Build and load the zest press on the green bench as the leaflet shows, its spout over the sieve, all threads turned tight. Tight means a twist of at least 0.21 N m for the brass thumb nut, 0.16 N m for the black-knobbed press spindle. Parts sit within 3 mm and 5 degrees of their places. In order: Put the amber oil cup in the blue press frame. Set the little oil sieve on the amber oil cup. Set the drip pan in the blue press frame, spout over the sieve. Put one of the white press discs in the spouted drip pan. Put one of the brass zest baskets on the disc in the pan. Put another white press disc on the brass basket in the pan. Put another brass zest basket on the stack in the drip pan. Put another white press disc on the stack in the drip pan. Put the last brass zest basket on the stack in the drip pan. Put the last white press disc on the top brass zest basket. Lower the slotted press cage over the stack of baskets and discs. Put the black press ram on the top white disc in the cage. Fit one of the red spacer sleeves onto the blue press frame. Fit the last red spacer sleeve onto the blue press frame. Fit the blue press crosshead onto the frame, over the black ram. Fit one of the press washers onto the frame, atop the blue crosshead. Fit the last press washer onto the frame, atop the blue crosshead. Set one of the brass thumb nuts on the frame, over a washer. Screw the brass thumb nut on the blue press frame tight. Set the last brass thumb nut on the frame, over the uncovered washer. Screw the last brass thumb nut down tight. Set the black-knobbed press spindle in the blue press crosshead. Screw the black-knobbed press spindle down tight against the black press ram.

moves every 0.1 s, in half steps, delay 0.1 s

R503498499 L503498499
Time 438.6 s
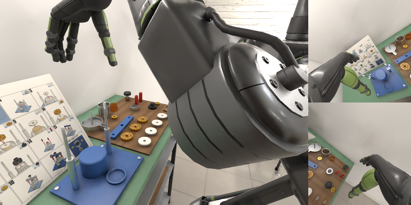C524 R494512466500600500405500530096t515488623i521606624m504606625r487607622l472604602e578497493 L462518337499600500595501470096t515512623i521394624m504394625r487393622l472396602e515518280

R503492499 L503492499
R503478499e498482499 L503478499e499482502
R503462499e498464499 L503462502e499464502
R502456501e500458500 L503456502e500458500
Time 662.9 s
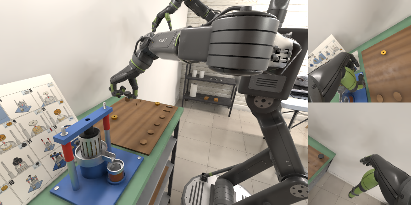C524 R510503520500600500407501537096t515488623i521606624m504606625r487607622l472604602e596487541 L473565393499600499598500481014t517474607i517433608m506456574r490460566l479461560e529507319

L557530592501506498500
L561530589503506499500
L562532588502508501500e455502569
L565532587500508500500e455500576
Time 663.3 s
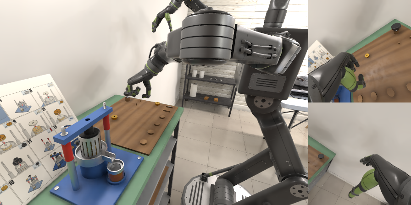C524 R510503520500600500407501537096t515488623i521606624m504606625r487607622l472604602e596487541 L484571410500600500597500477014t517474607i517433608m506456574r490460566l479461560e522507328

L567530584500506500500e457504584
L570530583500506500500e461512593
L569530585500508500500e465516598
L569532585500508500500e472522599
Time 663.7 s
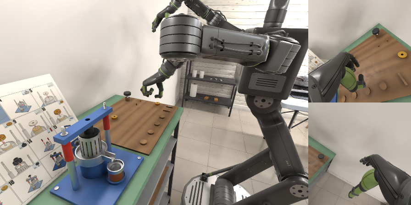C524 R510503520500600500407501537096t515488623i521606624m504606625r487607622l472604602e596487541 L500580431500600499596500471014t517474607i517433608m506456574r490460566l479461560e511509352

L568530582500508500500e480526604
L568532582500506500500e486526606
L568530582502506501500e496528609
L561536573500506500500e501534596
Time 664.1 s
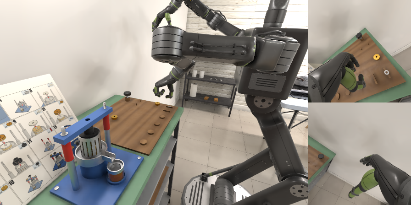C524 R510503520500600500407500537096t515488623i521606624m504606625r487607622l472604602e596487541 L515587450499600500594500466014t517474607i517433608m506456574r490460566l479461560e508514375

L550546557501506498500e510542578
L535546539e509540552
L516538516502502501500e508530530
L504528500
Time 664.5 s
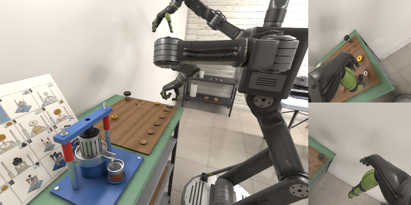C524 R510503521500600500407501537096t515488623i521606624m504606625r487607622l472604602e596487541 L522597459500600499593500464014t517474607i517433608m506456574r490460566l479461560e510522388

hold
hold
hold
hold
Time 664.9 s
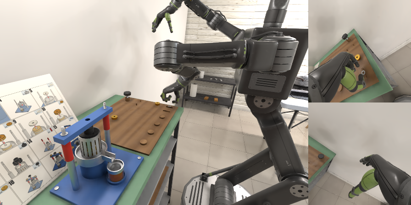C524 R510503520500600500407500537096t515488623i521606624m504606625r487607622l472604602e596487541 L522598459500600500593500463014t517474607i517433608m506456574r490460566l479461560e510523388

L501498498
hold
L500500496
L499500495
hold
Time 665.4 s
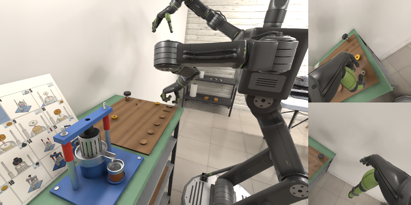C524 R510503521500600500407501537096t515488623i521606624m504606625r487607622l472604602e596487541 L522598459500600500593500463014t517474607i517433608m506456574r490460566l479461560e510523388

hold
L502498497
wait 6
L501506498
L501514498
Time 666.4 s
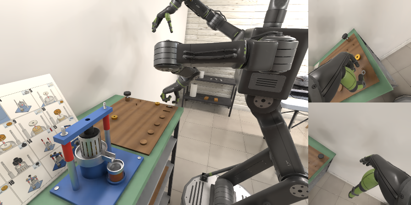C524 R510503521500600500407501537096t515488623i521606624m504606625r487607622l472604602e596487541 L522598459500600500593500463014t517474607i517433608m506456574r490460566l479461560e510523387

L502518497
L502518497
L502516497
L502514497
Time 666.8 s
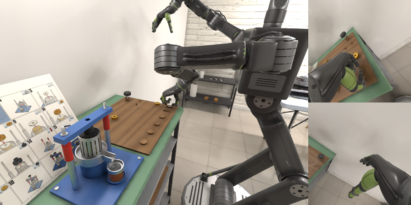C524 R510503521500600500407501537096t515488623i521606624m504606625r487607622l472604602e596487541 L522603459500600500593500463014t517474607i517433608m506456574r490460566l479461560e510526388

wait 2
Li500499500
hold
Lt500495500i500505500
Li500504501
Li500504501
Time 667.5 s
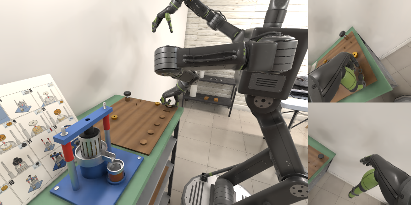C524 R510503521500600500407500537096t515488623i521606624m504606625r487607622l472604602e596487541 L522604459500600500593500463013t517473607i517433607m506456574r490460566l479461560e510527388

Li500505501
Lt500499500
Lt501498500i501505500
Lt501497500i501505500
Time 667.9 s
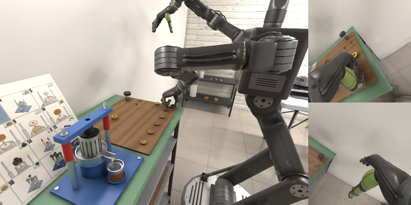C524 R510503521500600500407501537096t515488623i521606624m504606625r487607622l472604602e596487541 L522604459499600500593501463006t517469607i518439608m506456574r490460566l479461560e510527388

Lt500497500i501505500
Lt500501499i500501499
Lt500498498i500503498m500500499r500500498l500500499
Lt500497497m500500497r500500497l500500497
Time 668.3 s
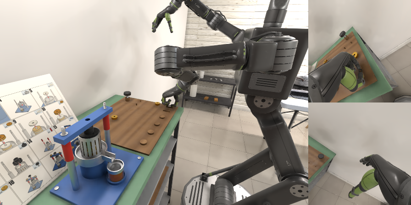C524 R510503521500600500407500537096t515488623i521606624m504606625r487607622l472604602e596487541 L522604459500600500593500463004t518468607i519442608m506456574r490460566l479461560e510527388

Lt500495498i500503499
Lm500500497r500500497l501500497
Li501504498m500500497r500500497
Lm500500497r500500497l501499498
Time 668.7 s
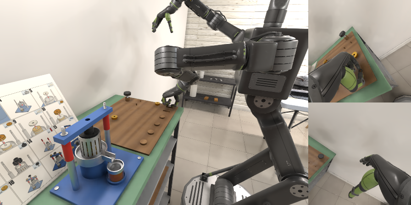C524 R510503521500600500407500537096t515488623i521606624m504606625r487607622l472604602e596487541 L522604459500600500593500463003t517467607i518442608m507456570r490460563l479461556e510527388

L499496497m500500497r500500497l500500498
L499478497
L496456491500498500500t501497498m500500497r500499498l500499498e494468490
L483444467500494500500e489456463
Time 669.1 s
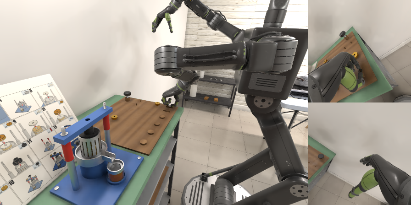C524 R510503521500600500407501537096t515488623i521606624m504606625r487607622l472604602e596487541 L522602459500600500593500463003t517467607i519441608m507456567r491460560l479461554e510526387

L466442443500488500500t500498499i500503499m500499498e489456440
L454448424500484500500m500500501r499499500l500500501e490462418
L449452417500482500500e497464410
L448456411500482500500r500499501e503464404
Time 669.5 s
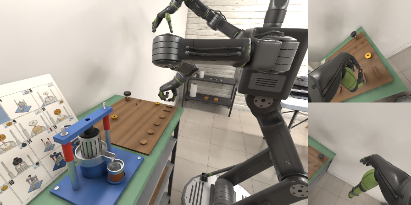C524 R510503521500600500407500537096t515488623i521606624m504606625r487607622l472604602e596487541 L515591448499600500596500471003t518467607i518442608m507456565r490459559l479460553e508517375

L450456415500482500500m500500501r500500501
L449456417500482500500m500500501l500500501
L449458414498482499500
L449454414498482499500
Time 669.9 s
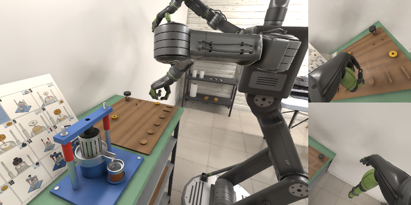C524 R510503520500600500407501536096t515488623i521606624m504606625r487607622l472604602e596486541 L504581430500600500599500484003t517467607i518442608m507456567r490459560l479460554e510511354

L449454414500482500500e536478415
L449456414499482502500e540478421
L450456415499482502500e541486431
L449454417500482500500
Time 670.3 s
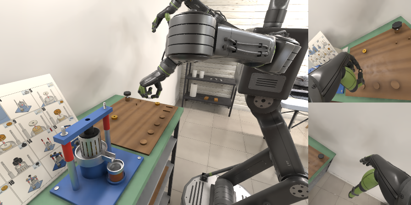C524 R510503520501600500407501537096t515488623i521606624m504606625r487607622l472604602e596487541 L492572411500600500600500498003t517467607i518442608m507456567r490459560l478460555e518506335

L449456417498482499500
L449456417498482499500
L448454416499482502500
L450456415499482502500
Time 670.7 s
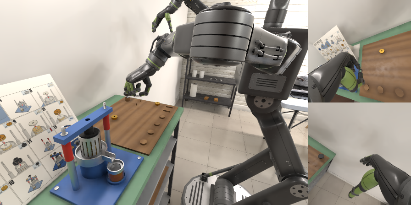C524 R510503520500600500407501537096t515488623i521606624m504606625r487607622l472604602e596487541 L479561390500600500599499513003t517467607i518442608m507456567r490459560l478460555e529506319

L450454415499482502500e529498471
L450454415500482500500e525496478
L451456418500482500500e519498483
L456462425499484502500e513500489
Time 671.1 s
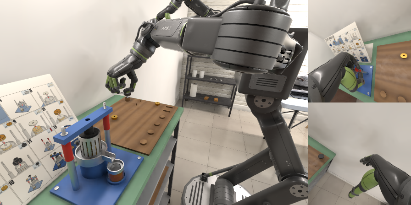C524 R510503520500600500407500537096t515488623i521606624m504606625r487607622l472604602e596487541 L470553374500600500597500525003t517467607i518442608m507456567r490459560l478460555e534506314

L462470438499486502500
L478492459
L491508481499496502500
L497510494
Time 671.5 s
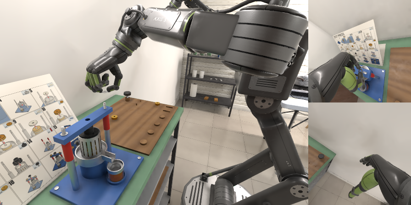C524 R510503520500600500407501537096t515488623i521606624m504606625r487607622l472604602e596487541 L461548360500600500594500534003t517467607i518442608m507456567r490459560l478460555e537507311

hold
hold
hold
hold
L504498500
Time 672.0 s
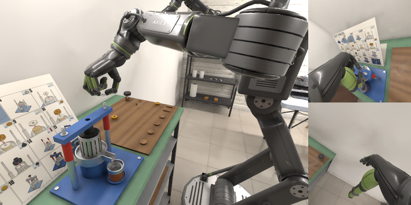C524 R510503520500600500407501537096t515488623i521606624m504606625r487607622l472604602e596487541 L461550359500600500594500535003t517467607i518442608m507456567r490459560l478460555e537507311

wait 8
L502496504
L504496505
hold
hold
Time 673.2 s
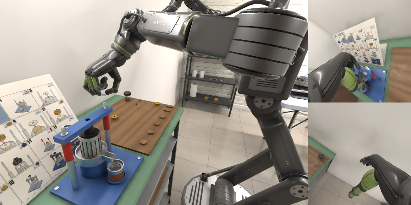C524 R510503520500600500407501537096t515488623i521606624m504606625r487607622l472604602e596487541 L461550360500600500594500535003t517467607i518442608m507456567r490459560l478460555e537507311

hold
L503506502
L505516503500498500500
L505520503
L504516505
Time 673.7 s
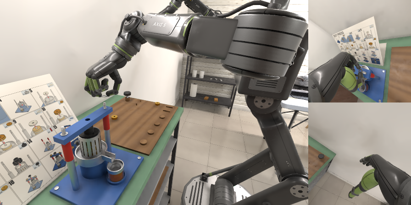C524 R510503520500600500407500537096t515488623i521606624m504606625r487607622l472604602e596487541 L461552360500600500593500536003t517467607i518442608m507456567r490459560l478460555e537507311

L503508502
L503504499
L502502497
L502502497
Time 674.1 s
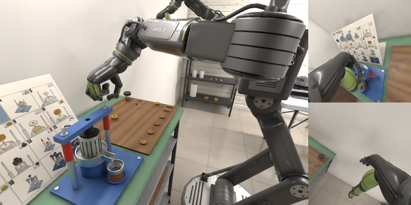C524 R510503520500600500407501537096t515488623i521606624m504606625r487607622l472604602e596487541 L461554360500600500593500536003t517467607i518442608m507456567r490459560l478460555e537508311

L501502498
L501502498
L501502498
L502502497
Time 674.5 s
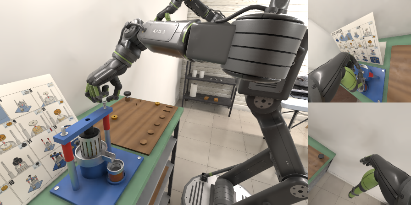C524 R510503520500600500407500537096t515488623i521606624m504606625r487607622l472604602e596487541 L461555359500600500593500536003t517467607i518442608m507456567r490459560l478460555e537508311

L503500499
L503500502
L503500502
L503502502
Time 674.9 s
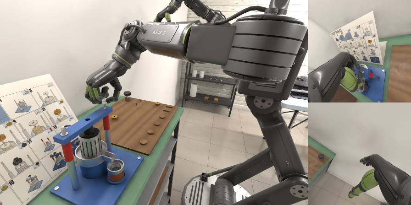C524 R510503520500600500407501537096t515488623i521606624m504606625r487607622l472604602e596487541 L461556359500600500593500536003t517467607i518442608m507456567r490459560l478460555e537509311

hold
L502498501
hold
hold
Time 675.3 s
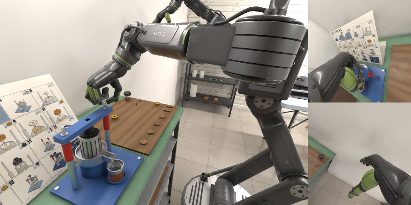C524 R510503520500600500407501537096t515488623i521606624m504606625r487607622l472604602e596487541 L461557359500600500593500536003t517467607i518442608m507456567r490459560l478460555e537509311

L503504502
L503512502
L502514501
L503512499
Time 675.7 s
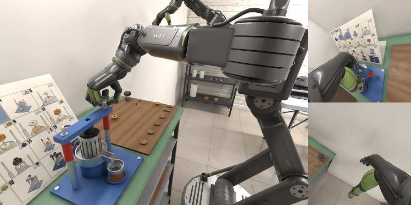C524 R510503520500600500407500537096t515488623i521606624m504606625r487607622l472604602e596487541 L461559359500600500593500536003t517467607i518442608m507456567r490459560l478460555e537509311

hold
hold
hold
Lt500499500i500502499
L502498501t501500500i500501500
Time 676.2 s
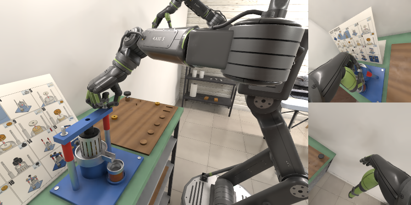C524 R510503520500600500407501537096t515488623i521606624m504606625r487607622l472604602e596487541 L461560359500600500593500535003t517467607i518442608m507456567r490459560l478460555e537510311

Lt500502500i500498500
Lt500505500i500495500
Lt499505500i499492500m500500502r500500502l500500501
Lt500503500m500500504r500501503l500500502
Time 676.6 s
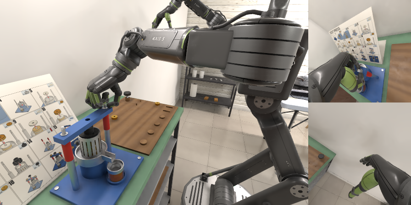C524 R510503520500600500407501537096t515488623i521606624m504606625r487607622l472604602e596487541 L461560359500600500593500536008t517471607i518438608m507456567r490459560l478460555e537510311

Lm500500505r500501504
Lm500500504r500501503l500500502
Lm500500503r500500502
Lr500500502l500500502
